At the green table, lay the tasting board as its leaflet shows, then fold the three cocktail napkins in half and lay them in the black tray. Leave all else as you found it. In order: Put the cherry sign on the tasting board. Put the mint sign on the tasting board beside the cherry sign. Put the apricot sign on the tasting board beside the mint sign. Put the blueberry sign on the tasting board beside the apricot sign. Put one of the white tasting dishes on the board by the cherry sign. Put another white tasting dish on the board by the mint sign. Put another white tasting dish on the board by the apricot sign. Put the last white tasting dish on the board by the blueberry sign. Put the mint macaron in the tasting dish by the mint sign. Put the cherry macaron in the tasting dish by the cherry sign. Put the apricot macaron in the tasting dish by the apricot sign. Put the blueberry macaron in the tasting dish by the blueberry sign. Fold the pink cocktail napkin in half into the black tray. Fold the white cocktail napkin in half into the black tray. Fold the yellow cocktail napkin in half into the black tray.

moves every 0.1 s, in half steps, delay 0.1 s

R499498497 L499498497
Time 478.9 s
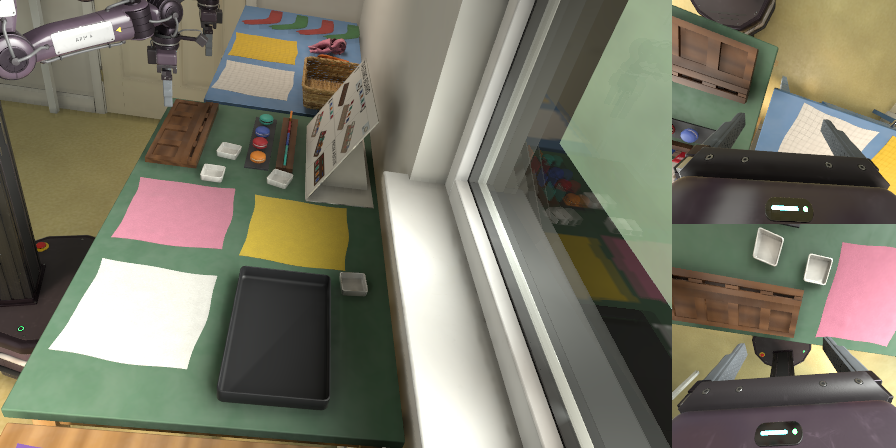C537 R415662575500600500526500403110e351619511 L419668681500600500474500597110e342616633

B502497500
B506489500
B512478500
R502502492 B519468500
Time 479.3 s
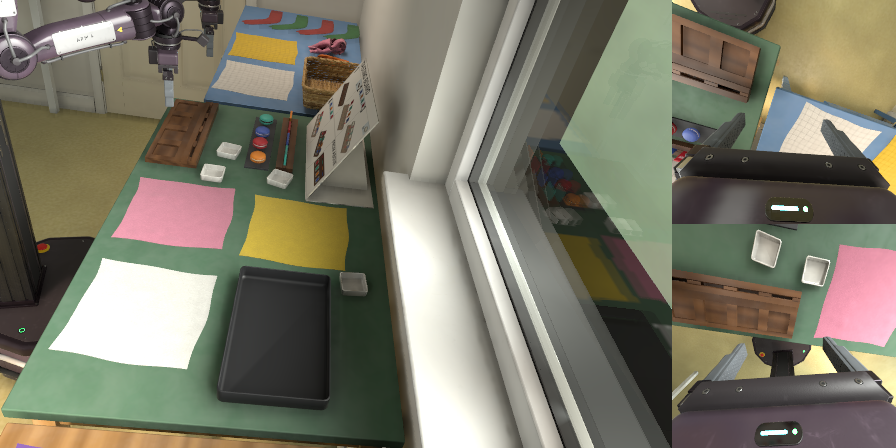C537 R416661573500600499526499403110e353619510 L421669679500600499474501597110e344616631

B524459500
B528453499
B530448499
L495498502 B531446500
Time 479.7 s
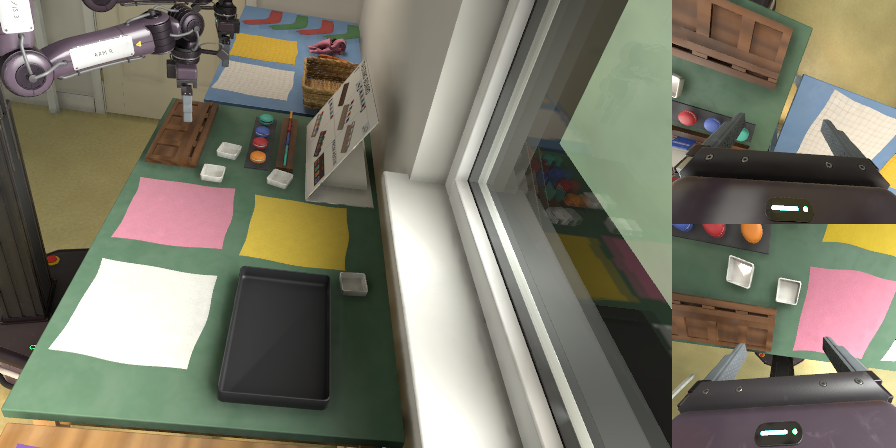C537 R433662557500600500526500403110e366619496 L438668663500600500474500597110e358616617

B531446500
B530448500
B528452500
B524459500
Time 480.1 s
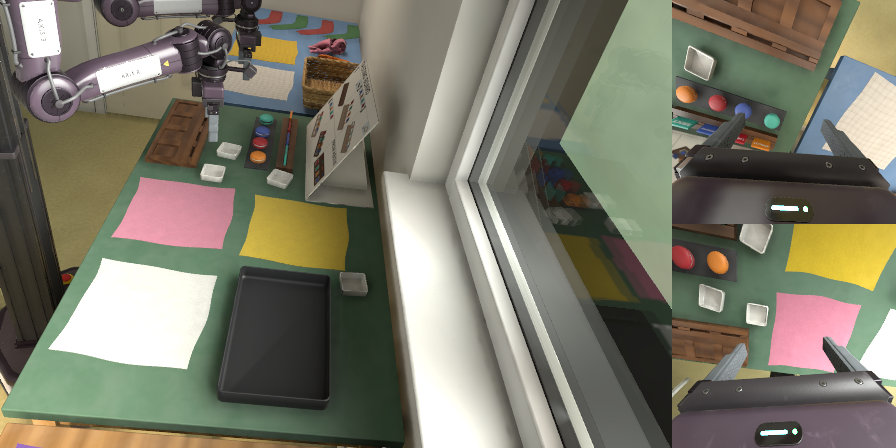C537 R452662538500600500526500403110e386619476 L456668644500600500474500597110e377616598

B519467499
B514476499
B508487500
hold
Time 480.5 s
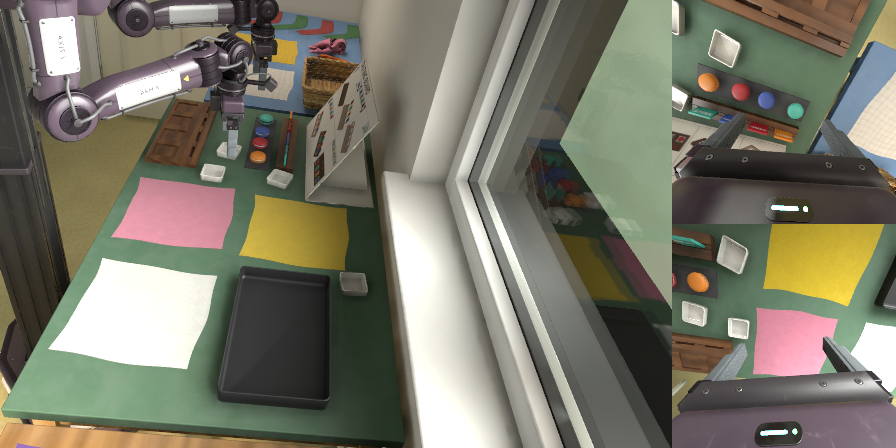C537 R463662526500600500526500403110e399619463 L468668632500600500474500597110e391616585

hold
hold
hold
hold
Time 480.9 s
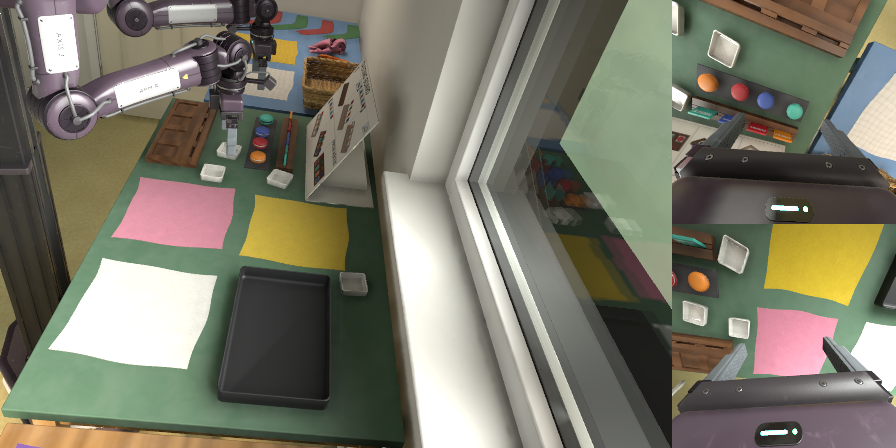C537 R462662528500600500526500403110e399619463 L467668634500600500474500597110e390616585

hold
hold
hold
hold
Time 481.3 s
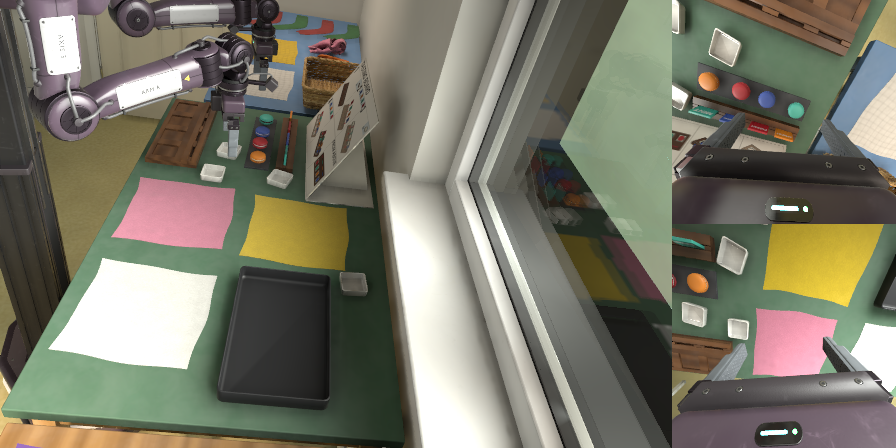C537 R463662527500600500526500403110e399619463 L468668633500600500474500597110e391616585

R508498491501502498500 L502496497500508500497
R519496479501502498497 L507492495500518500492
R528494470500502496500 L513490493500524500500
R533494466500504496496 L516490493500528500487
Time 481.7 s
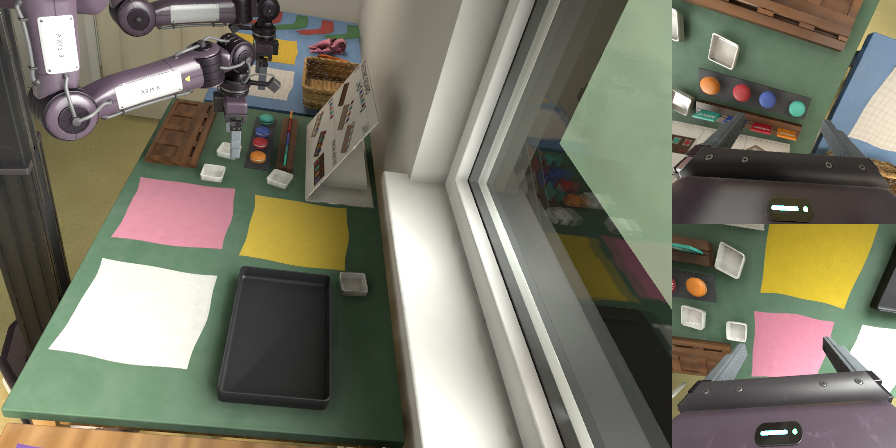C537 R466661524502600500524500403110e399619463 L469667633500600500485500599102e392615585

R536494461501504494500 L516488493500532500500
R538494462501504494496 L516488493500534500494
R539492460501506494500 L516488493501534498500
R539492460501506494500 L517486491501534498495
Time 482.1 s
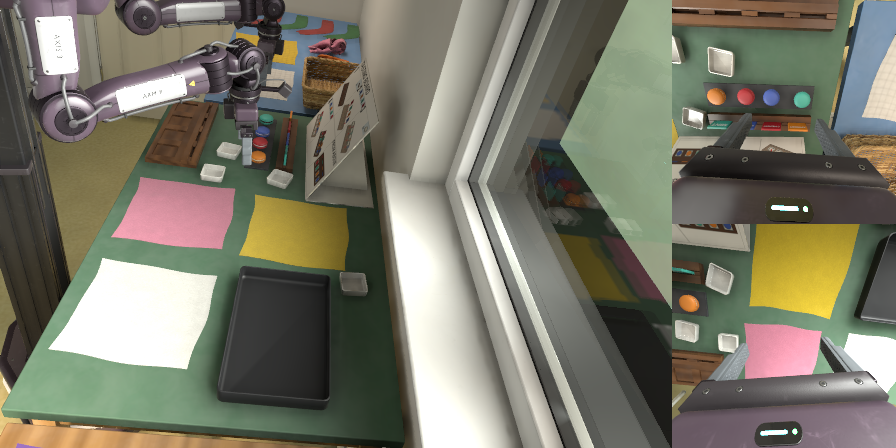C537 R475660515506600501521500402103e399619462 L473665632500600500511500599091e395614586

R539492460499504493500 L517486491500534500500
R540492458499504493497 L517488491500534500494
R540492458501504494500 L516488493500534500500
R541492461501506494500 L516488493500534500495
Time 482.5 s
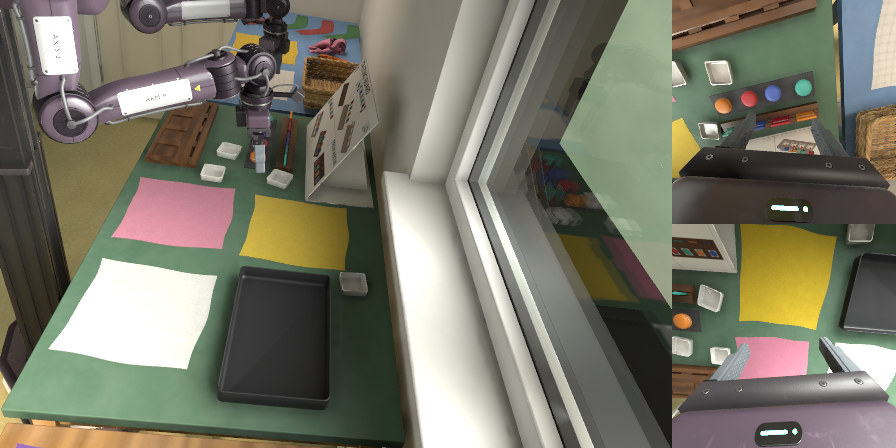C537 R483659508510600501518499402100e400619461 L477663630500600500533500594080e398613587

R541492461501506494500 L516488493500534500500
R539492460501504494496 L516488493500534500494
R539494460501504494500 L517486494500534500500
R539494460499504493500 L516486493498536499495
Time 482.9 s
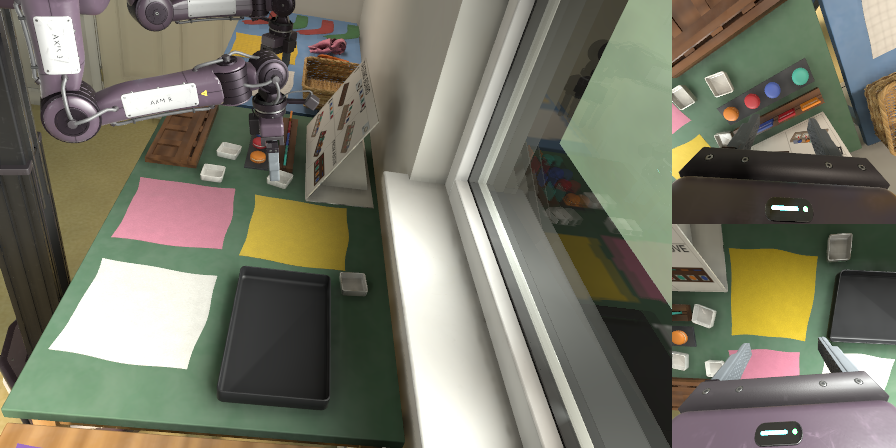C537 R492657499514599502514500401096e402619462 L481661629500600500557500582069e401612588

R539492460499504493500 L516488493498536499500
R539492460501506494496 L516488493500534500494
R539492460501506494500 L516488493500534500500
R539492460499504493500 L516488493501534498495
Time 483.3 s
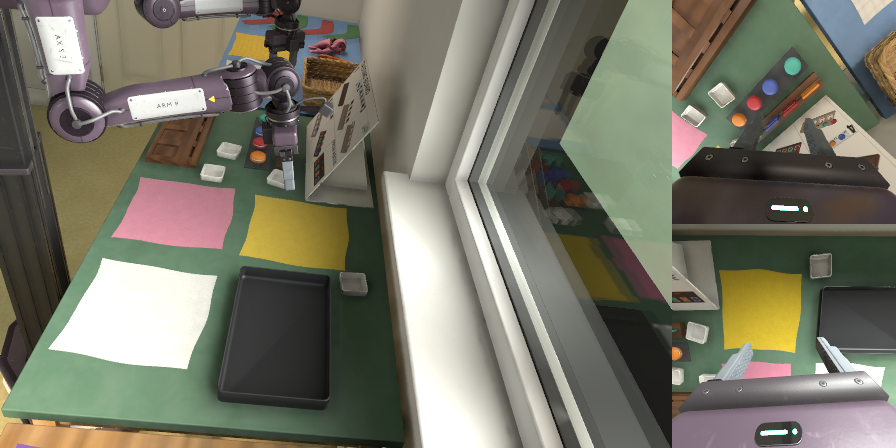C537 R501656491518598502510500401092e405619463 L485658628500600500577500564058e406609589

R539492460498504495500 L516488493501534498500
R539492460500506496497 L516486493500534500494
R541490461501504494500 L516488493500534500500
R538492462501504494500 L517488494500534500495
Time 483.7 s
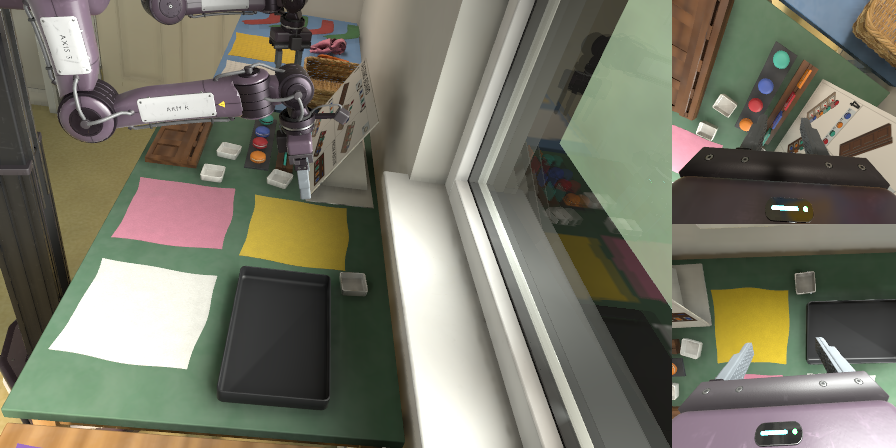C537 R512654481523597501507499400089e411618465 L489656626500600500592500539047e410606590

R538492462501506494500 L516488493500534500500
R539492460499506493496 L516486493500534500495
R535492462499504493500 L513488493500532500500
R530492467501504494500 L513488493498528499500
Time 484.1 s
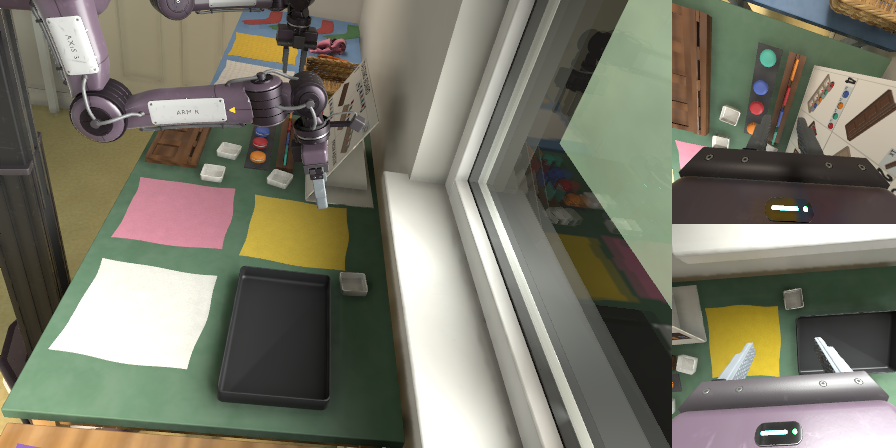C537 R520653474527596500503500400085e415618465 L493654625500600500599500517037e413604591

R524494474 L508490493498522499500
R517496482499502497500 L505492496500516500500
R508496491 L501496498
L498498499501502498497
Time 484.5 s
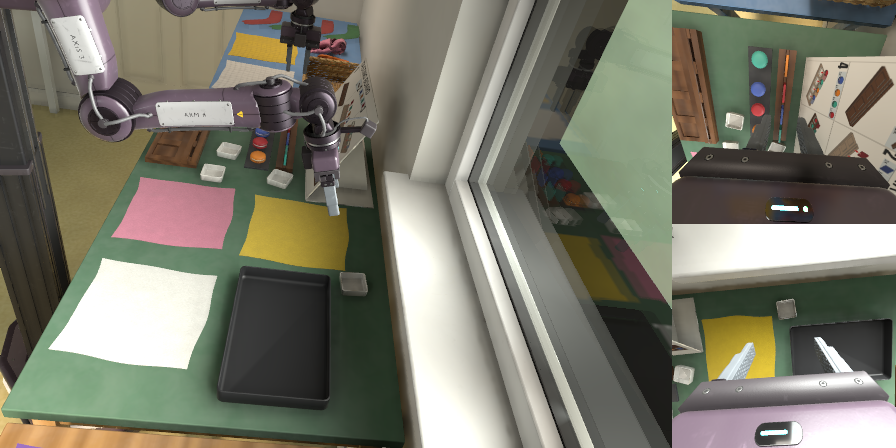C537 R525653469529596500501500400085e419617465 L495653624499600500600501502037e416602592

L498498499501500498497
L496498500500500500500
hold
R498500499 L498498499
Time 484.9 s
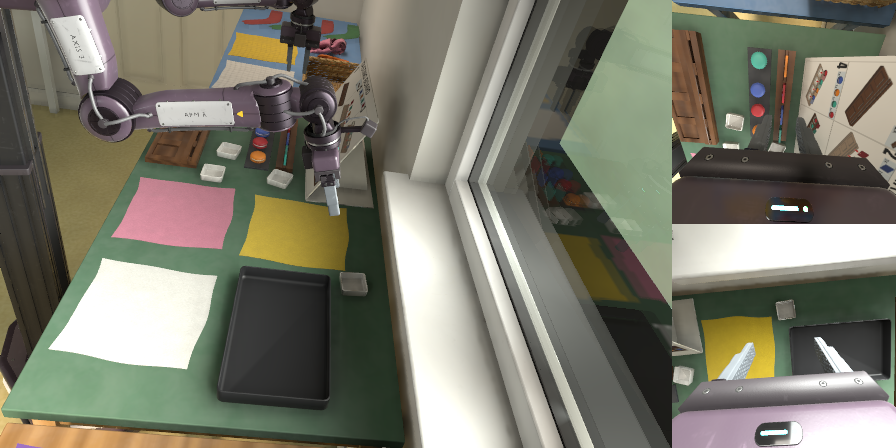C537 R525652469529596500501500400085e419617465 L495653625500600500600500501034e416602592

hold
hold
hold
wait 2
R496496500 L495496497
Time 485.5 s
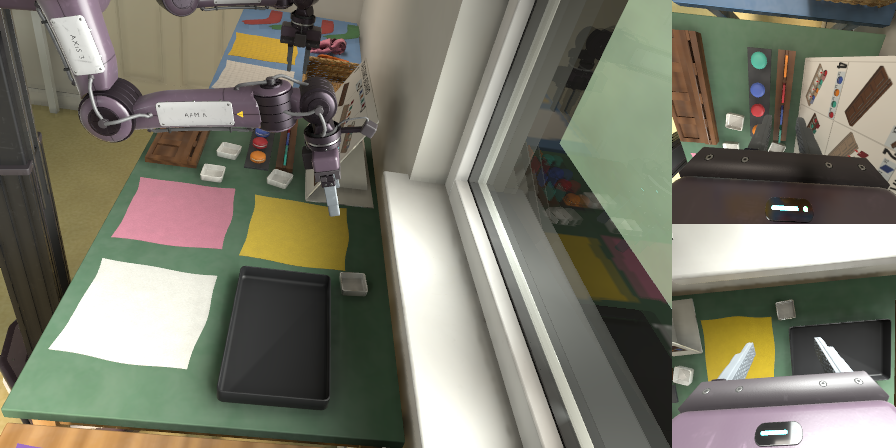C537 R525652469529596500501500400085e419617464 L495653624500600500600500501034e416602593

hold
R497498498
hold
hold
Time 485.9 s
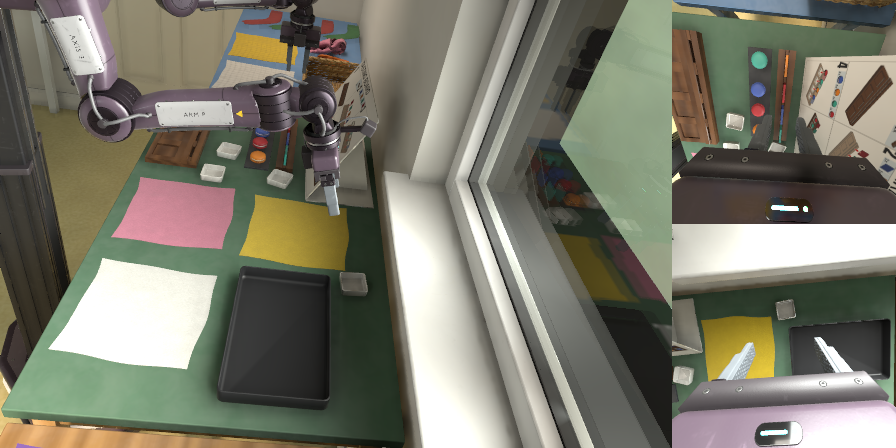C537 R525652469530596500501500400085e419617465 L495652624500600500600500501034e416602592

hold
R497506501e504506500 L496504500e504502505
R497518501e504518500 L496516500e504514505
R498530499e504530500 L498530499e504528505
R498540499e505538498 L498540499e503536506
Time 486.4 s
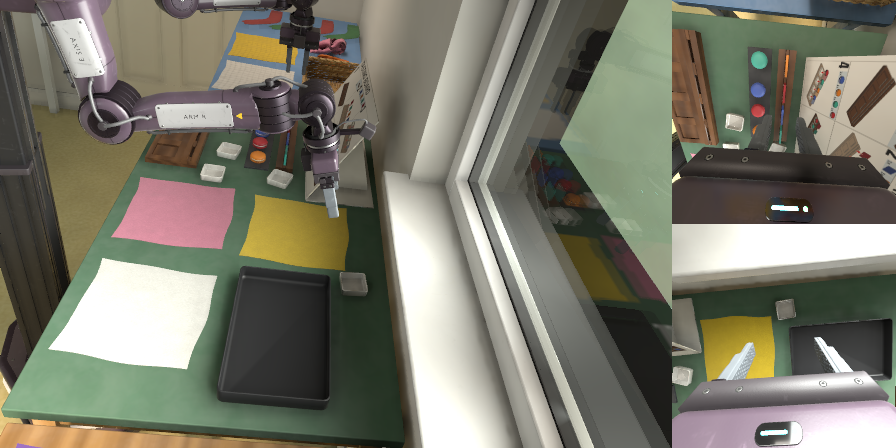C537 R524654469529596500501500400085e419619465 L494654624500600500600500501034e416604592

R498550499e504542498 L498550499e500538509
R498548499e503540499 L498548499e500538509
R498540499e504538500 L496540500e502536505
R496538500e504538500 L496536500e504536505
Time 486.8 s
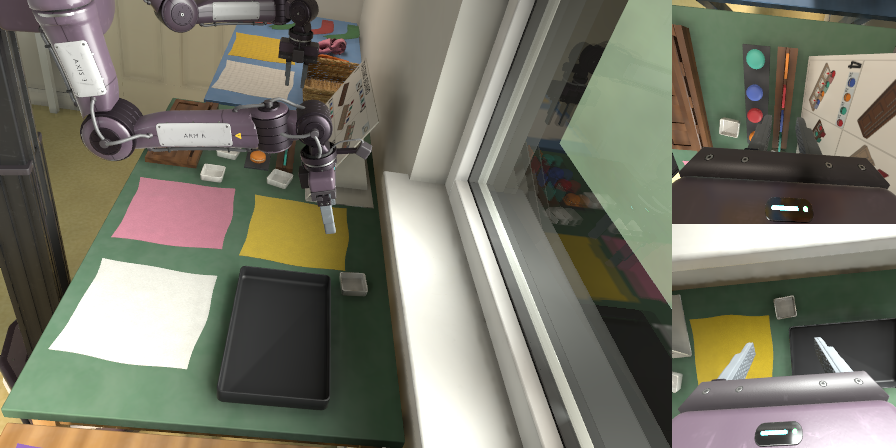C537 R525665469529596500501500400085e419628465 L495665624500600500600500501034e415613593

R497538498e505540498 L497538498e504536505
R498538499e505540498 L498538499e504536505
R498538499e507540499 L498538499e504536505
R498540499e504540500 L498540499e503536506
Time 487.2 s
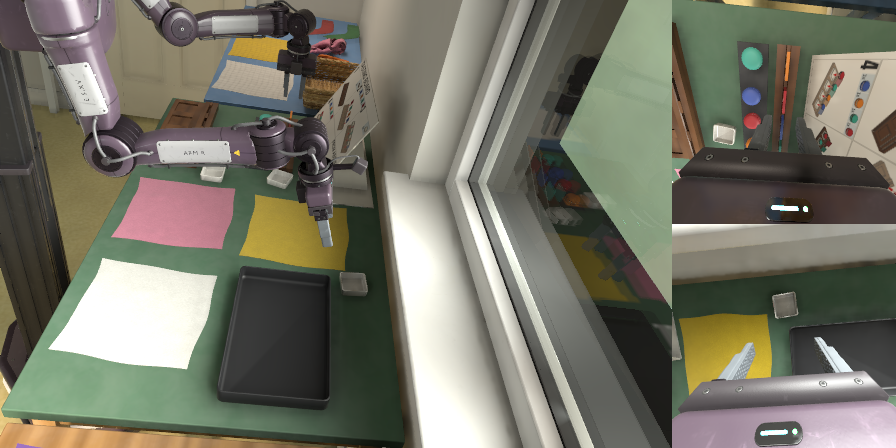C537 R524674469530596500501500400085e419637464 L495674624500600500600500501034e415622593

R498538499e504540500 L497538501e502536504
R497536501e504540500 L496536500e502536504
R497538501e505540498 L497538498e504536505
R498538499e505540498 L498536499e504536505
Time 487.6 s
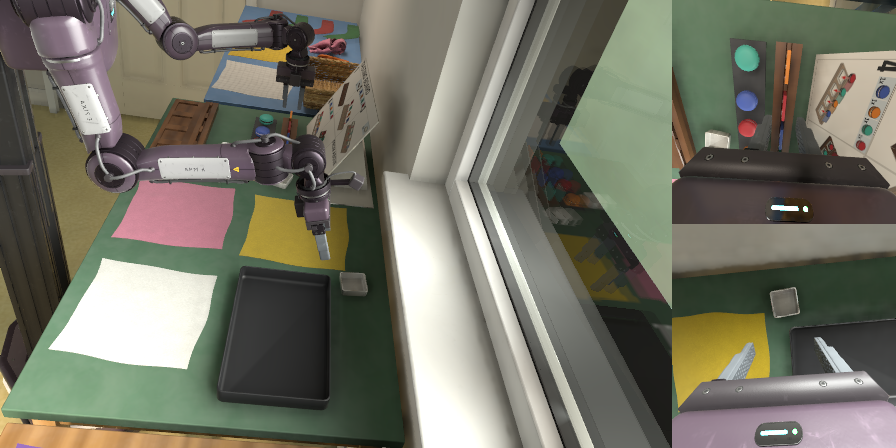C537 R524682469529596500501500400085e419646465 L495683624500600500600500501034e415631593

R498532499e506540501 L498530499e504536500
R498520499e508532502 L498518499e505530498
Re507514499 Le506512501
hold
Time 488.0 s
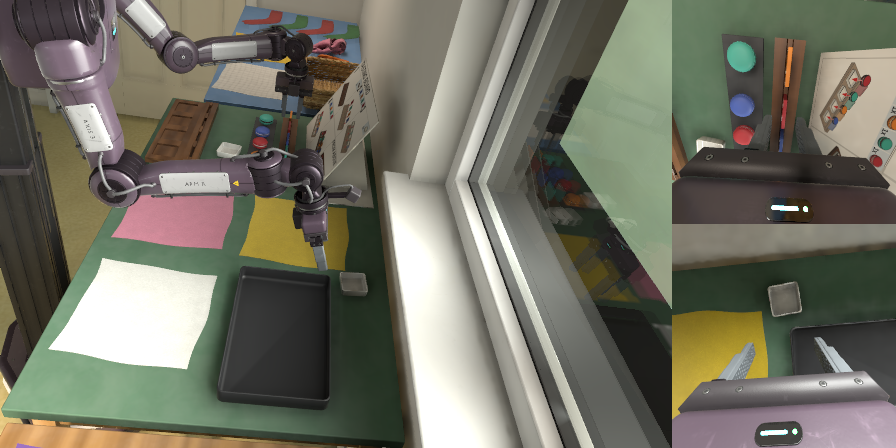C537 R524690469529596500501500400085e419654465 L495690624500600500600500501034e416639592

hold
hold
hold
L498510496500500500496
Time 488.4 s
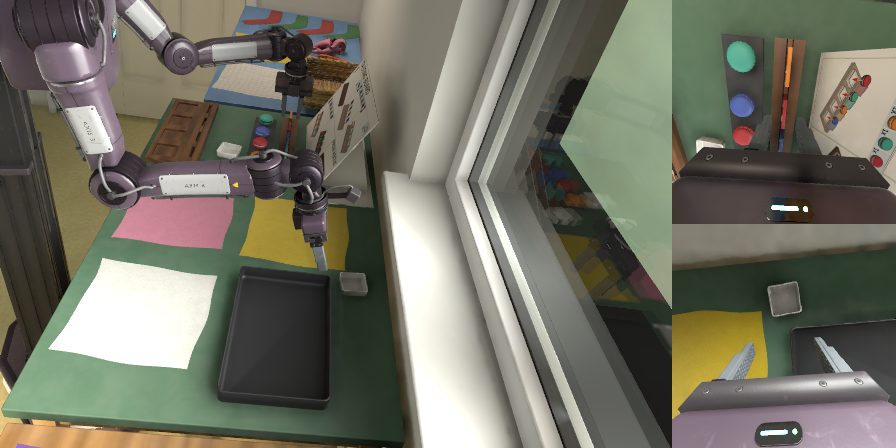C537 R524690469529596500501500400085e419654465 L495690624500600500600500501034e416639592

L498522496500500500491
L496530495
L498534496501500498488
L498536496
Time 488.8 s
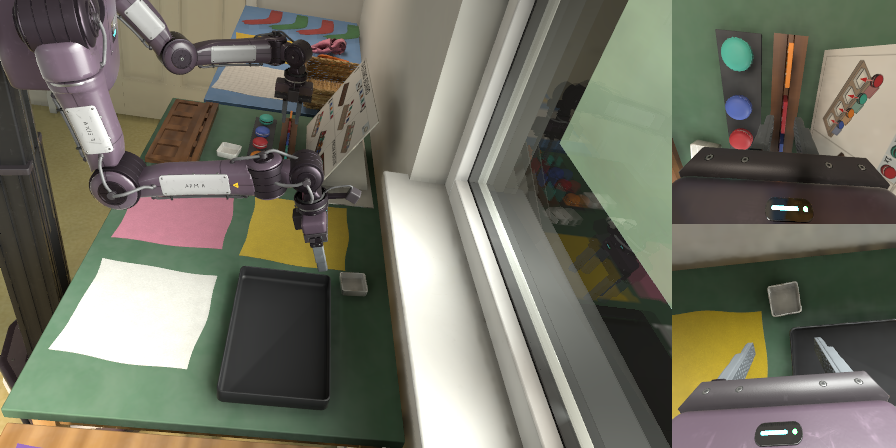C537 R524690469529596500501500400085e419654465 L495695624500600500600500501022e415640594

L497534498
L497526498
L497518498498500499500
L498508499
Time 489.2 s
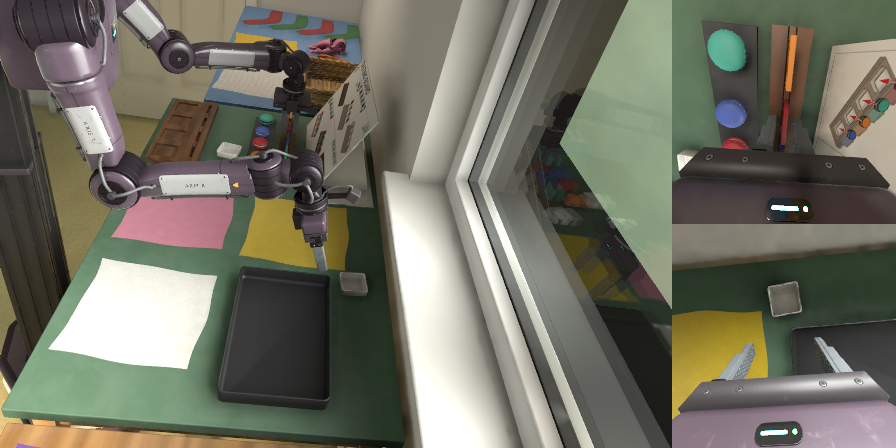C537 R524690469529596500501500400085e419654465 L495702623500600500600500501022e413640596

L498500499500500500497
L498498499
hold
L497498501500500500497
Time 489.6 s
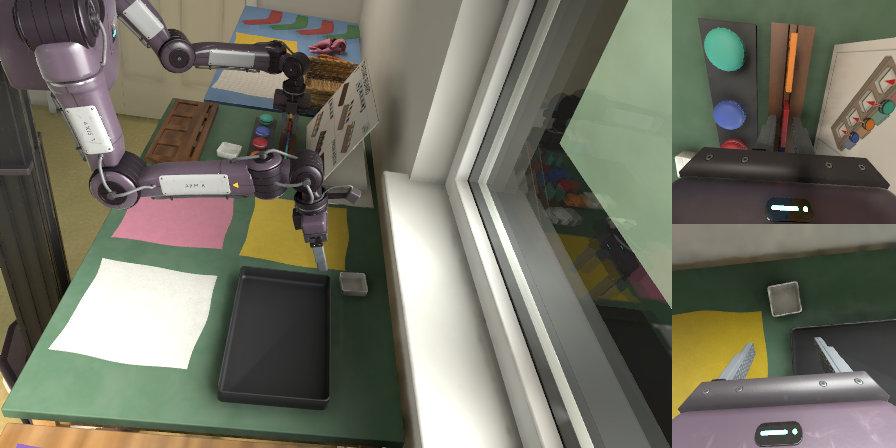C537 R524690469529596500501500400085e419654465 L495703623500600500600500501022e413640597

hold
hold
hold
L497498498500500500495
hold
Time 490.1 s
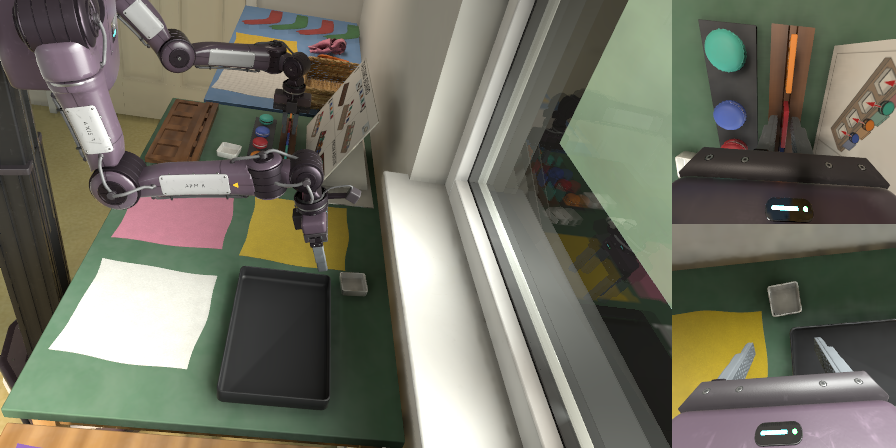C537 R524690469529596500501500400085e419654465 L495703623500600500600500501019e413640597

L499498497500500500495
hold
L498498499501500498497
hold
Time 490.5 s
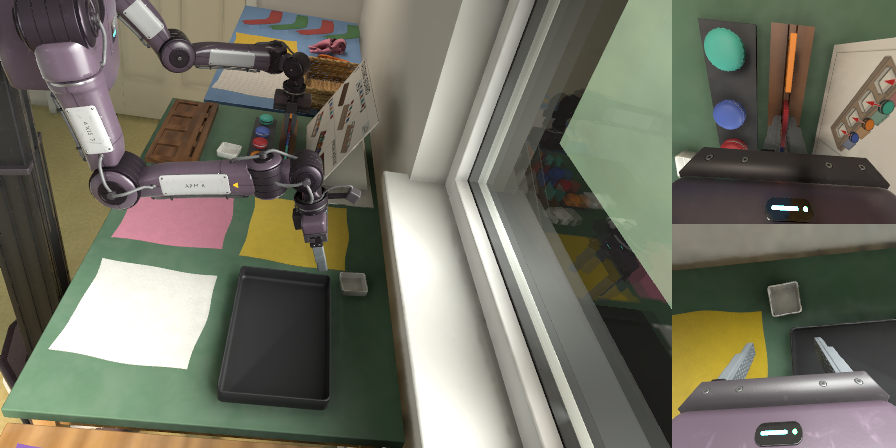C537 R524690469529596500501500400085e419654465 L495703623500600500600500501008e413640597

hold
hold
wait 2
L496480500
L496460500
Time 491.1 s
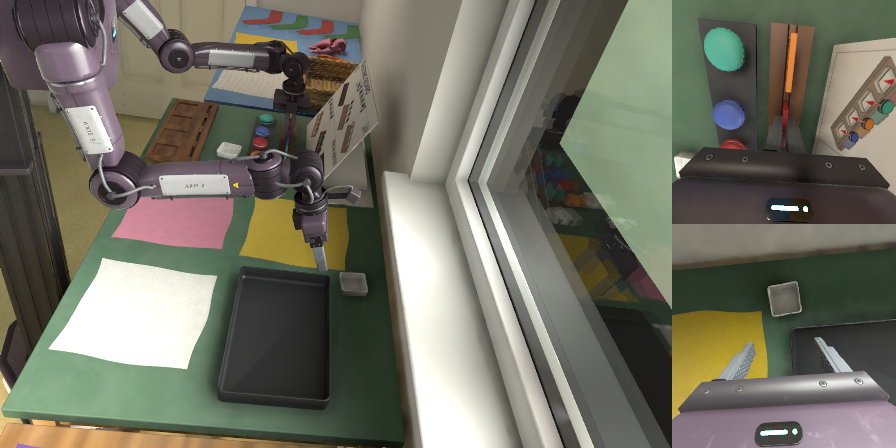C537 R524690469529596500501500400085e419654465 L495703623500600500600500501005e413640597

L494444499
L486438501
L460452510
L436474519499500502500
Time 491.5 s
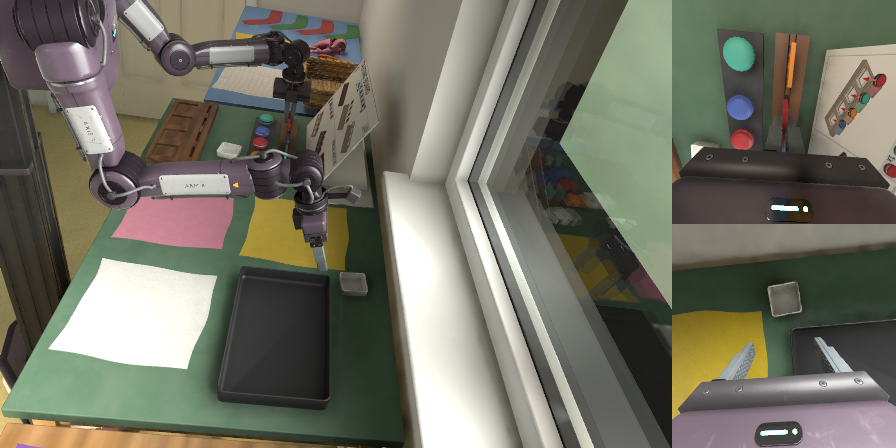C537 R524690469529596500501500400085e419654465 L493692624501600500600499501005e414641592

L424490524
L422498525
L422500525
L422500525
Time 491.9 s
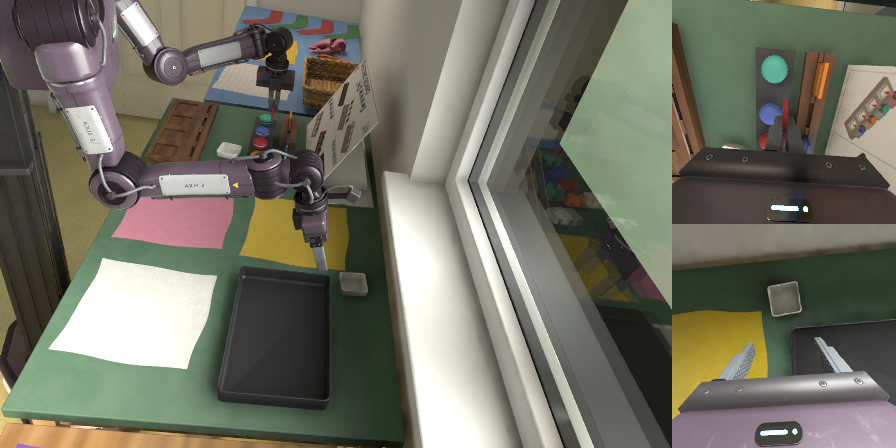C537 R524690469529596500501500400085e419654465 L476689629501600500600499501005e408647581

L422500525e472516477
L422500525e468516480
L423500523e469516482
L423500523e465516485
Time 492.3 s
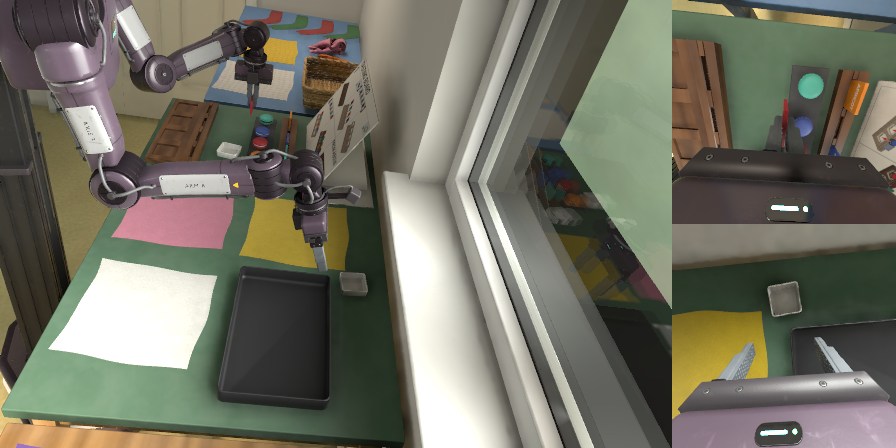C537 R524690469529596500501500400085e419654465 L459689635500600500600500501005e402650575

L424498524e468512487
L423498526e476508489
L423500526e475508491
L425502522e475508491
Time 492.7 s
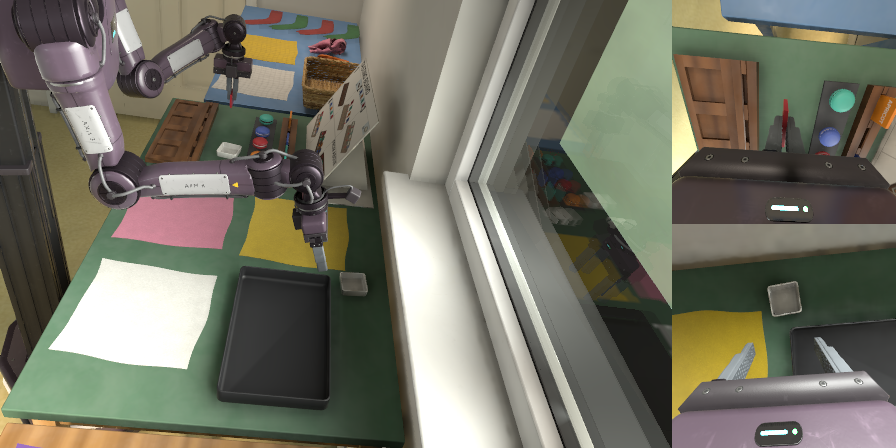C537 R524690469529596500501500400085e419654465 L445689639500600500600500501005e397652572

L433508522
L442514518
L462522511
L484526505
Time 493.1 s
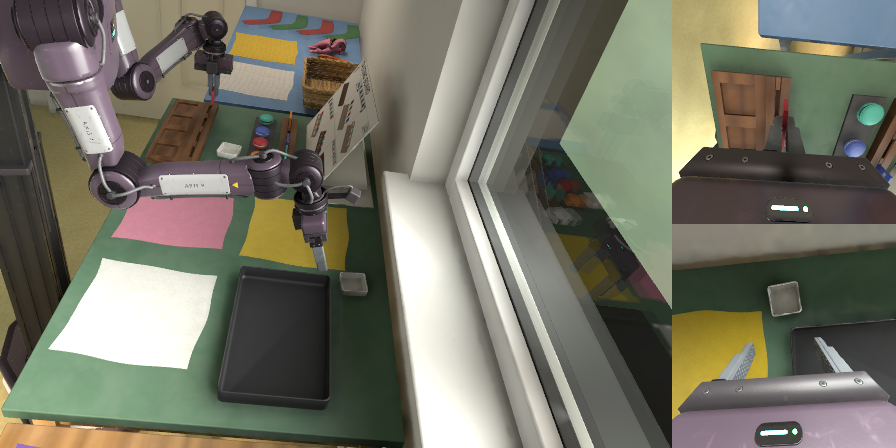C537 R524690469529596500501500400085e419654465 L430691644500600500600500501005e393653570

L495516502
hold
hold
R498498499
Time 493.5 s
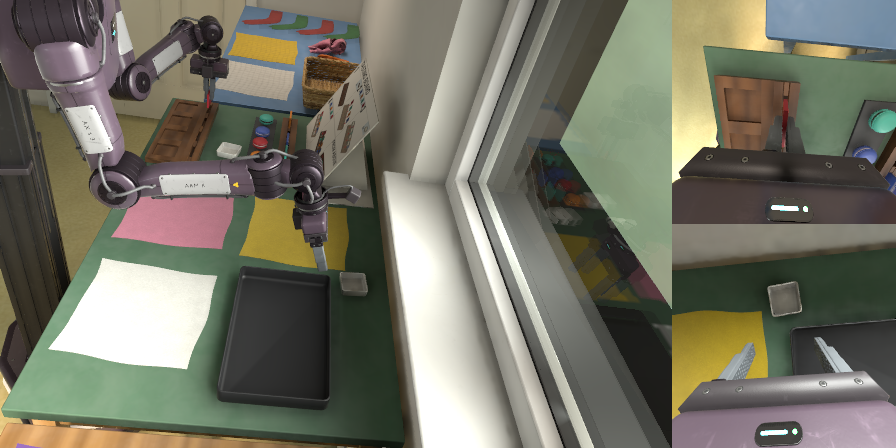C537 R524690469529596500501500400085e419654465 L428695645500600500600500501005e390654570

L498500499
hold
L500502500
L500506500
L498508499
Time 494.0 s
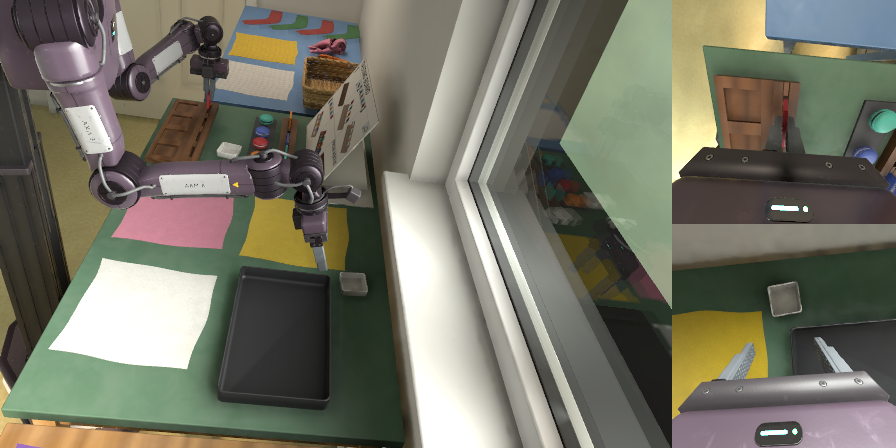C537 R524690469529596500501500400085e419654465 L428695645500600500600500501005e390654570

L498510499
L498510499
L497510501
L497510501
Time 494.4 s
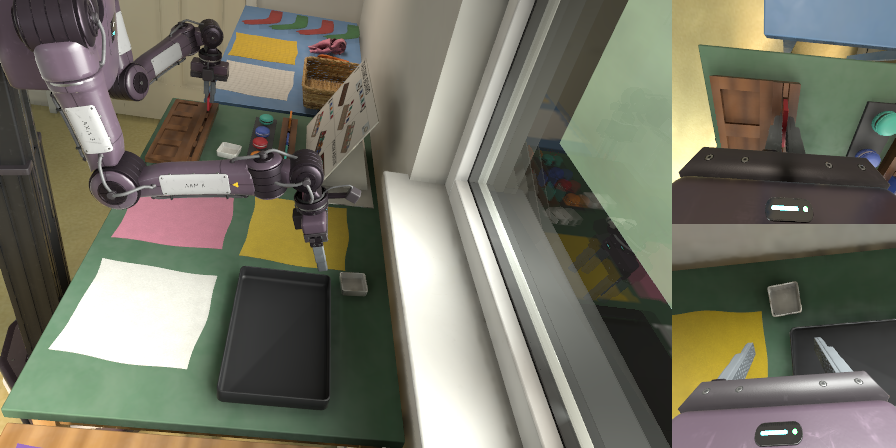C537 R524690469529596500501500400085e419654465 L428698645500600500600500501005e388655571

L498508499
L498504499
L498502499
hold
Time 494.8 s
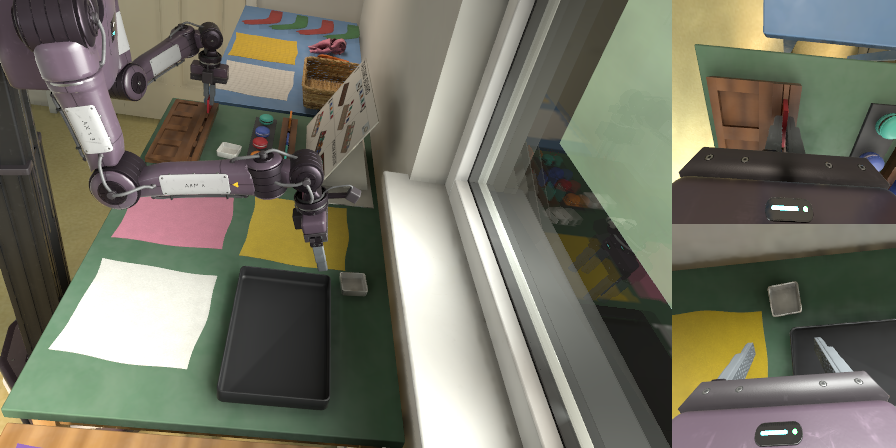C537 R524690469529596500501500400085e419654465 L428700645500600500600500501005e387655572

hold
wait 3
L501500498
hold
hold
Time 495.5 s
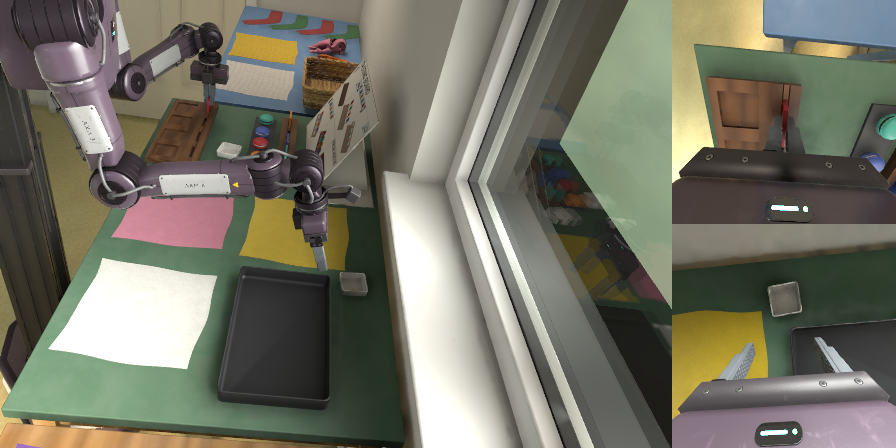C537 R524690469529596500501500400085e419654465 L428700645500600500600500501005e387655572

hold
L500500500
L498502499
L498506499
L498508499
hold
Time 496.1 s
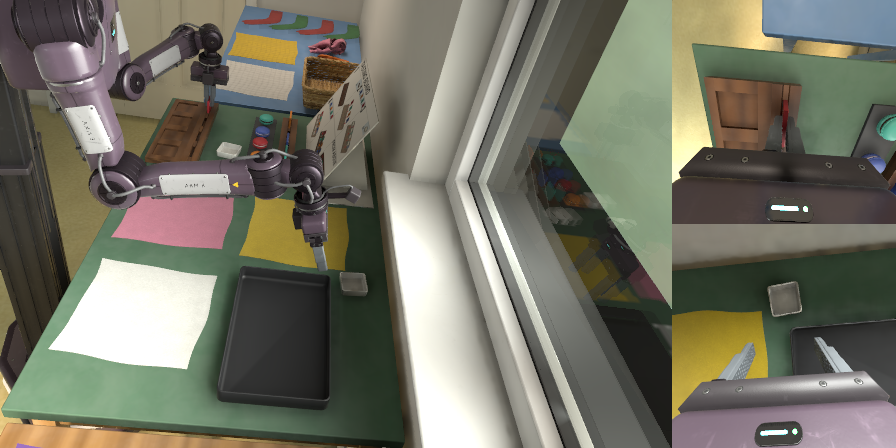C537 R524690469529596500501500400085e419654465 L428701645500600500600500501005e386655572

L498502499
L498502499
hold
hold
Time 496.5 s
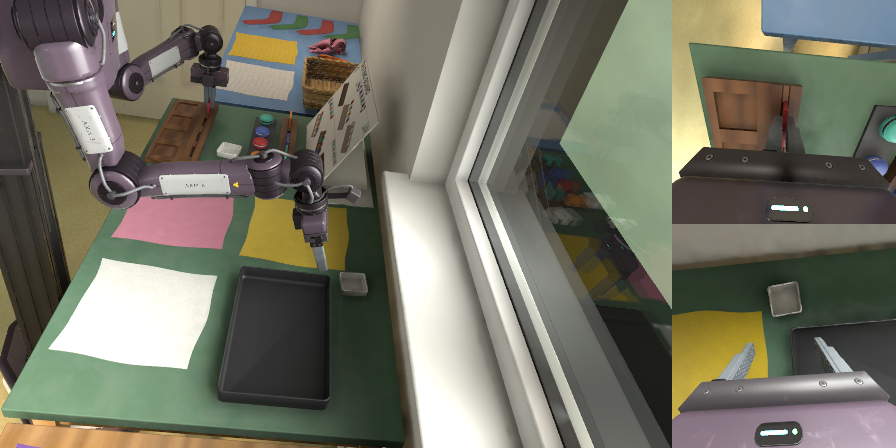C537 R524690469529596500501500400085e419654465 L428702645500600500600500501005e385655572

L498502499
L498504499
L498506499
L498510499
hold
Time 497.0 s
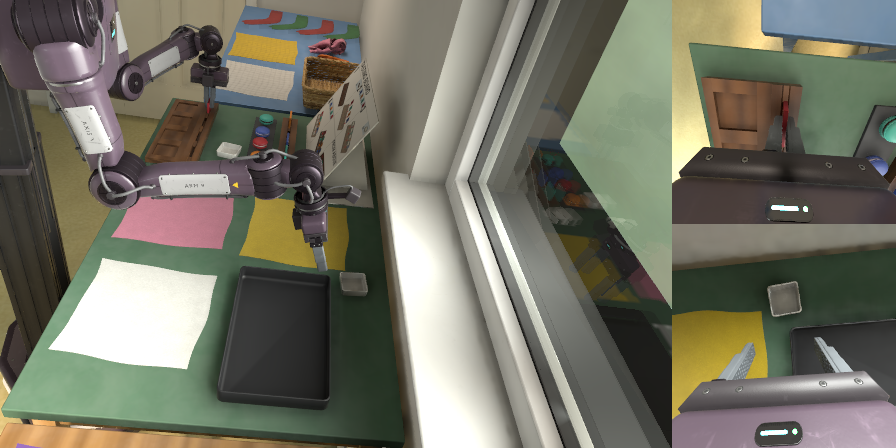C537 R524690469529596500501500400085e419654465 L428702645500600500600500501005e385655573

hold
L498504499
L498500499500500500517
hold
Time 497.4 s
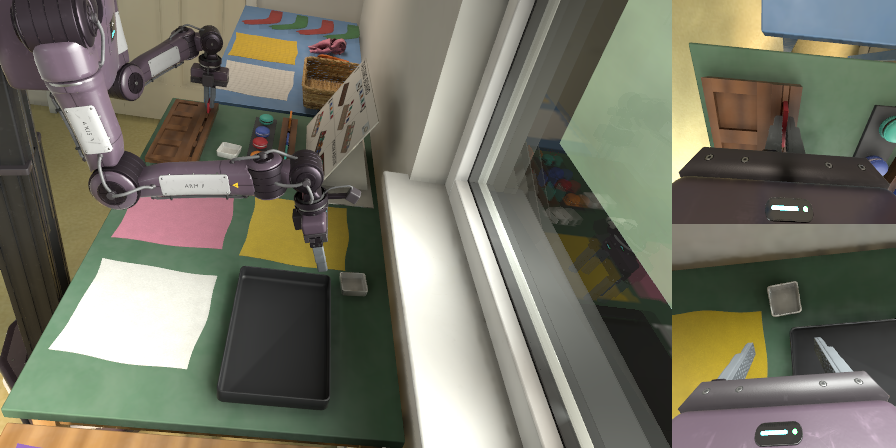C537 R524690469529596500501500400085e419654465 L428702645500600500600500501005e385655573

hold
hold
hold
hold
L498478499
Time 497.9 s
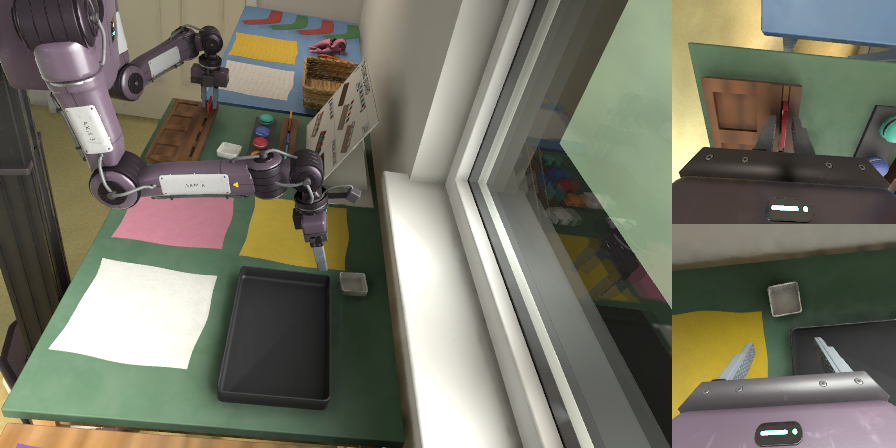C537 R524690469529596500501500400085e419654465 L428702645500600500600500501022e385655572

L499456497
L507442492
L517440482
L538460466
